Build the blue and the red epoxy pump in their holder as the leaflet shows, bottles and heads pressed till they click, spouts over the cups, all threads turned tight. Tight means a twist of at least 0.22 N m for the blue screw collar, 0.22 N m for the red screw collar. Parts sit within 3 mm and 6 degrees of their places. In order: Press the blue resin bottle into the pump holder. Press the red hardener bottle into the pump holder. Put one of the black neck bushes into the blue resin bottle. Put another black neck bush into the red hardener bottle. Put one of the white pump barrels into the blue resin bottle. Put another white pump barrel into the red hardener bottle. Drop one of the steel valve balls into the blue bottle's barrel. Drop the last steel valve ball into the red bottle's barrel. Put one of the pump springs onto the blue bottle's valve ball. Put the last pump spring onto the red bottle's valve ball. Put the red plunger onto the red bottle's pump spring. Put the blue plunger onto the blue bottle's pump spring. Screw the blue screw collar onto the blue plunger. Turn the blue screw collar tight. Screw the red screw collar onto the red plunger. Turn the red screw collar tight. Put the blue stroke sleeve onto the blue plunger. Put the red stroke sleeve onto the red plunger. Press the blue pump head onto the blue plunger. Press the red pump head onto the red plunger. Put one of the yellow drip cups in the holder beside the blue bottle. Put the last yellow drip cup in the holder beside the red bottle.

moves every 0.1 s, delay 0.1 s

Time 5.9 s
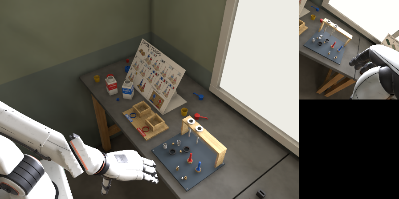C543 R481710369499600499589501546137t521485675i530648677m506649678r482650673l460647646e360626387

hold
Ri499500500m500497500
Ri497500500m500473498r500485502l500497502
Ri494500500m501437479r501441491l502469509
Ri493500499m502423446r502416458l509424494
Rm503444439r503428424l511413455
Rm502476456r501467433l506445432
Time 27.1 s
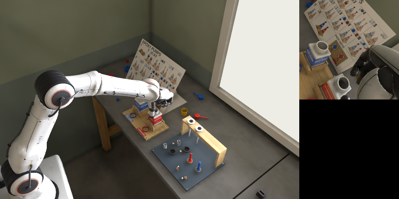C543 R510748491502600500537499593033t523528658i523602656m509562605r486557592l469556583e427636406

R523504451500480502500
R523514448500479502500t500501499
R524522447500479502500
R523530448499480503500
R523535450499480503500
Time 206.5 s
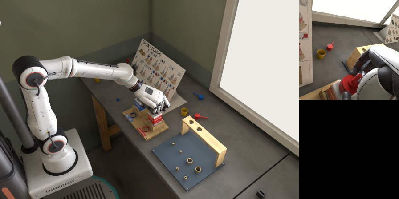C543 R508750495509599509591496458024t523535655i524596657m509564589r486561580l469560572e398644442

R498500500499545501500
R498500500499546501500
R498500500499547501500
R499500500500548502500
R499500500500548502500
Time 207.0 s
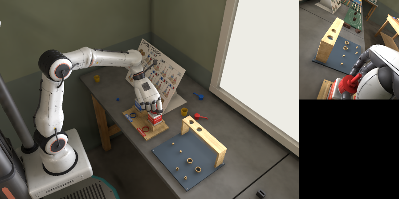C543 R508749495514599498526495403024t523534655i524596657m509564589r486561580l469560572e418652462

R499500500500548501500
R499500500500549501500
R499500500501549501500
R500500500501548501500
R500500500501548501500
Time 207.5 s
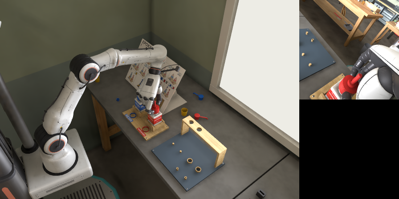C543 R508749495508599487438495422024t523534655i524595657m509564589r486561580l469560572e440668472

R500500500502549501500
R500500500502548501500
R500499500502542501500
R500499500502536500500t503510497
R500499499502529500500
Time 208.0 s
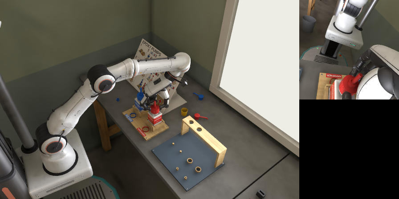C543 R507750495497599484401495489024t523534655i524595657m509564589r486561580l469560572e450674467

R500499499502520500500
hold
R500498499503502499500
hold
hold
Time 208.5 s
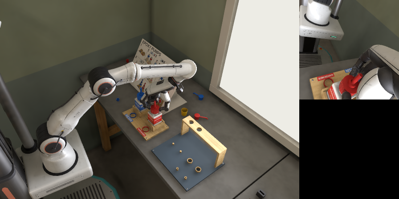C543 R507750495493599486402496520024t523534655i524595657m509564589r486561580l469560572e451673462

R500499500501500500500t501507498i501494498
Rt500501500i500499500
Rt500499500i500501500
Rt500498500i500501500
Rt500498500i500502500
R499499499t500497500i500502500
Rt499496503i499506501m500499505r500499502l501498503
Rt500499501i499505501m500498510r500495505l500498505
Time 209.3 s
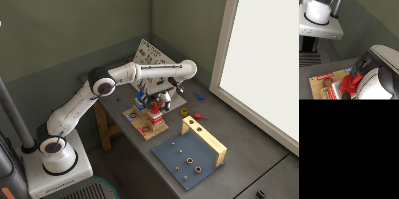C543 R507750495493599488402496520029t523531655i524599657m509564589r486561580l469560572e451673461

Ri499503501m500497511r500497509l501497509
Rm500500509r500499505l500499506
R499499500500496500500i500499500m500501506r500500504l500500504
R499499499500487500500r500500503l501500502
R499500499500477499500m500500502r500498504l501500502
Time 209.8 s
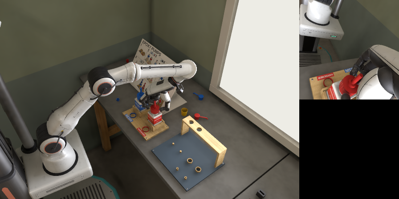C543 R507750495494599488401496515031t523531656i523603658m509562604r486557588l469557581e451673463

R498500499500468499500r500500503l501500502
R498500500499461499500m500500501r500500503l500500502
R498500500498456499500l500499502
R498500499498452500500
R498499498498451500500l501499501
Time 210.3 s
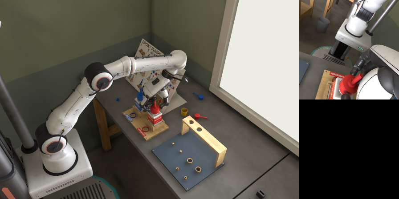C543 R508750495504599488414497449031t523531656i523602658m509562605r486557593l469556584e443670471

R498499497499451499500
R498498498499451499500
R499498498499451499500
R500498498499450499500
R499498498500451498500
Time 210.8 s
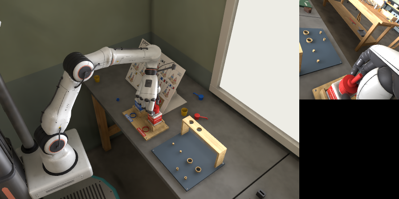C543 R508750495513599495490497401031t523531656i523602658m509562605r486557593l470556585e422654465

R499498498500451498500
R499498498500452499500
R499498498500454499500
R499499498501455498500
R499499499501456498500
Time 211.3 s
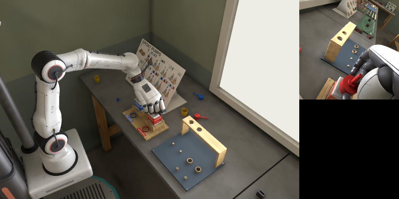C543 R508750495511599507573496432031t523531656i523602658m509562605r486557593l470556585e401644445

R500498498501459499500
R500498498501465499500
R499498499501470499500
R499498499501475499500
R501498499502480499500
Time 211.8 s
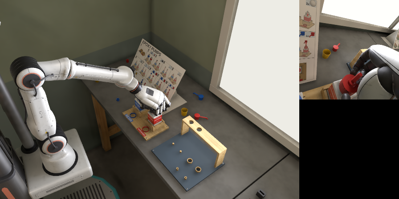C543 R507750496504599513600497493031t523531656i523602658m509562605r486557593l470556585e391643436

R501499498502484499500
R501499498501486499500
R500499499501487499500
R500499499501488500500
R501499499501489500500
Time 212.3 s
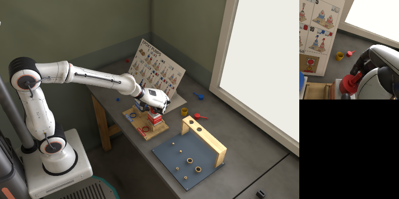C543 R507750496501599514597496522031t523531656i523602658m509562605r486557593l470556585e391643436

R501499499501489500500
R500499500501488500500
R500499499501487500500
R500500499500486500500
R500500500500485500500
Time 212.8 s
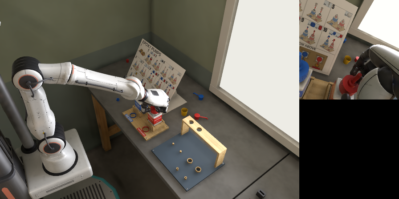C543 R508750495497599514590496544031t523531656i523602658m509562605r486557593l470556585e395643437

R500499500501482500500
R500499499501478500500
R501499499501474500500
R501500500501470500500
R500500500500465500500
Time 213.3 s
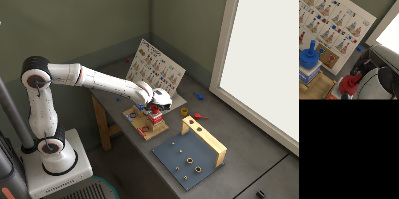C543 R507750496493599512568496573031t523530656i523602658m509562605r486557593l470556585e402644438

R500500500500461500500
R500500500500457501500
R499501499500454502500
R499501499500453502500
R499501500499454501500
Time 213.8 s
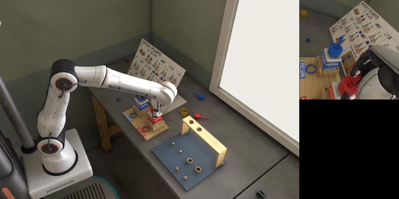C543 R507750496488599504490495599031t523530656i523602658m509562605r486557593l470556585e431654444

R499501500498456501500
R498501500498458502500
R499501500498465502500
R499500500498475502500
R499500499498487502500
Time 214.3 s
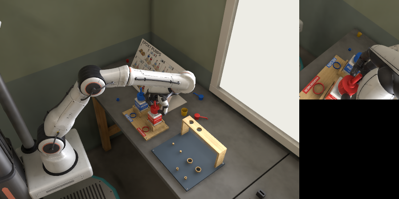C543 R508749496489599495425496566031t523531656i523602658m509562605r486557593l470556585e447666453

hold
hold
hold
R499500499499500500500
Rt500503498i500498498
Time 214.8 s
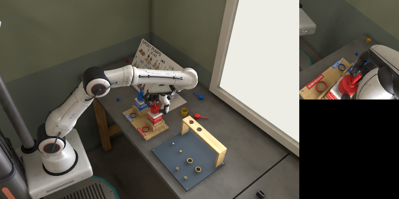C543 R507750496488599492420495560031t523531656i523602658m509562605r486557593l470556585e448667454

R499499499t501505498i501495498
hold
Ri501495500
Rt500499501i500499500
Rt500503500i501496498m500500497r500501498l500500498
Rt500507499i501492497m500499495r500500496l501500496
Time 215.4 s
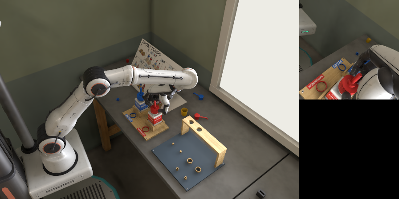C543 R507750496488599492420496560026t523533655i524598657m509562605r486557593l470556585e448667454

Rt500509498i501491497r500500496
R499499499500501500500t501510496i501489497m500500495r500500496l501501496
R499499499500509500500t501510496m500500495r500500496l501501496
R500499499500520500500r500500496
R500499498501531499500m500500496r500501496l500501497
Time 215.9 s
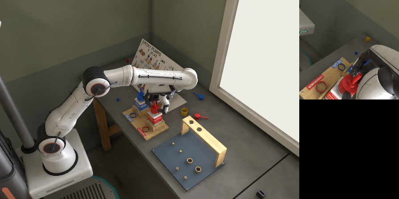C543 R507750496487599492427496568023t523535654i524596656m509562597r486557587l470557578e446665452

R500499497501539499500m500500496r500501496l500501497
R499498497501544499500
R499498497501547498500m500501496r499501497l500501497
R499498497501548497500
R499498497501547497500
